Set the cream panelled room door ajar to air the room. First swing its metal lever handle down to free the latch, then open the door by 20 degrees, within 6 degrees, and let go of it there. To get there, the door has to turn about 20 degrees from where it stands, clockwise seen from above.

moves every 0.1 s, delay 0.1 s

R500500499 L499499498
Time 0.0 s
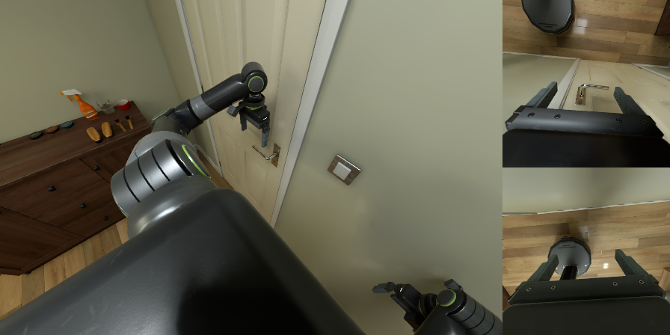C552 R607667244500600500563500422110e556636198 L500609372501600500437501578110e434583356

L498503499502502499500
L497508501505505498500
R499499498 L495514503509508497500
L494518505511510497500
L494519505512512497500
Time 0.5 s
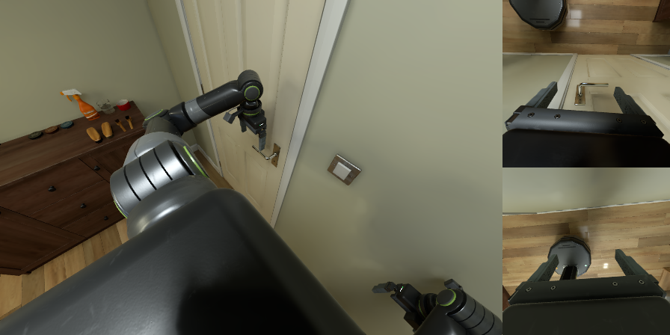C552 R607667244500600500563500422110e556636198 L498614374504599509444495583110e429583353

L495519505513513497500
L495519505513512497500
L495518505513512496500
L496517505513512496500
L496516504513512497500
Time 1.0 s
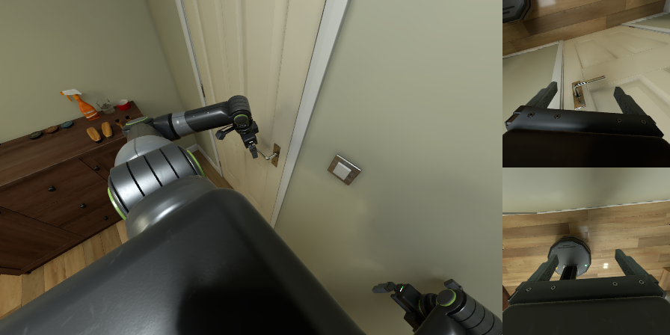C552 R607667244500600500563500422110e556636198 L496626377515594531464476590110e418584346

L497516504513512497500
L497515504512512496500
L497514504512512496500
L497513504513512496500
L498513504513512496500
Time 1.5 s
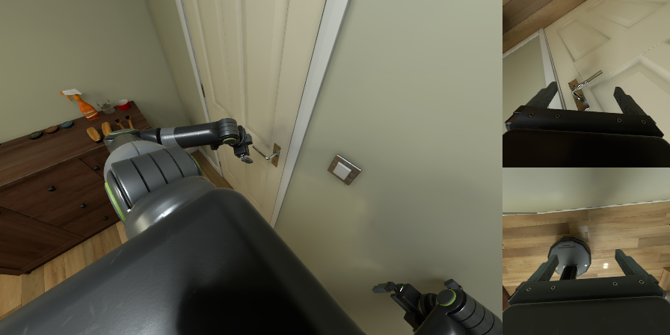C552 R607667245500600500563500422110e556636198 L494635381530583547483456588110e408586336

L498512503513512496500
L498511503513512496500
L499511503513512496500
L499511503513511496500
L499510502513511495500
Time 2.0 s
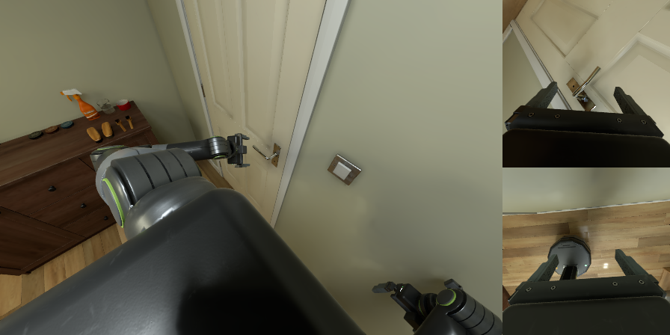C552 R608667245500600500563500422110e556636198 L494642384548567557499436577110e402591324

L499509502513511496500
L499509502513511496500
L500509502513511496500
L501509502514511496500
L501507502514510496500
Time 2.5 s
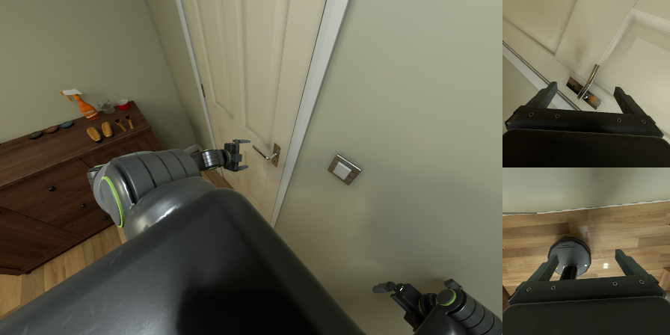C552 R608667245500600500563500422110e556636199 L494648386565548559508418557110e401598314

L501506503515508495467
L502505502516507495500
L501504502516505496500
L499502503517502495500
L499501502518501495500
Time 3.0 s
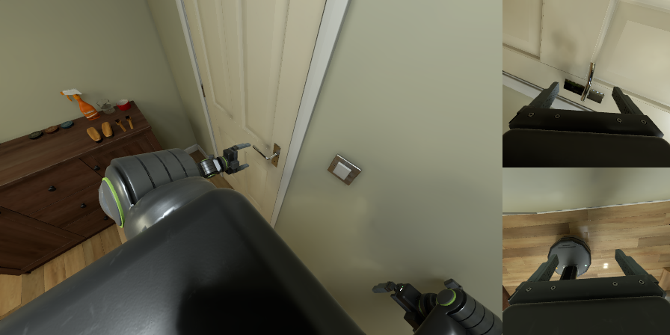C552 R608667245500600500563500422110e556636199 L494652388576524560507405530096e405607308

L500501501516501496500
L500501501514500497500
L500500500512500498500
L500499499509500498500
hold
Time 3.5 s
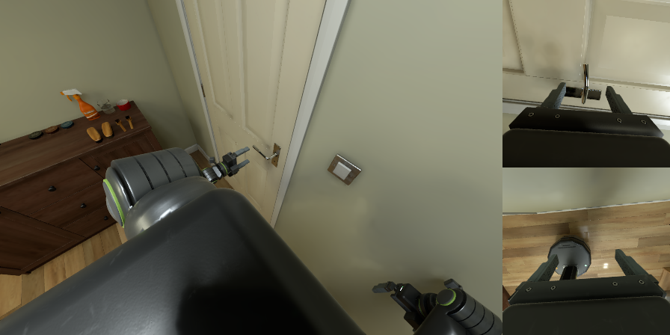C552 R608667245500600500563500422110e556636199 L494652389578502563501400502077e412615304

L500499499
L500499499501500500500
hold
L500499499500500500491
L505499503
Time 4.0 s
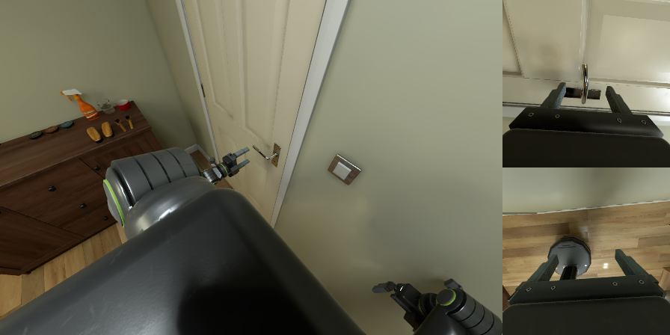C552 R608667245500600500563500422110e556636199 L494653389578500563500400500077e413616304

L514499510500500500480
L522500516
L527500520500499500484
L526500519
L522499516500500500460
